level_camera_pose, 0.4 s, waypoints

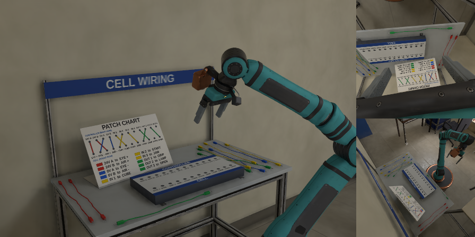R 105 286 1185, -34 87 34, -71 0 -70, 110. Camera 694, 0 24 97, 100 2 0
R526571546466587534429500430110

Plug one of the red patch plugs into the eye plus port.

R519569546464588532434500425055
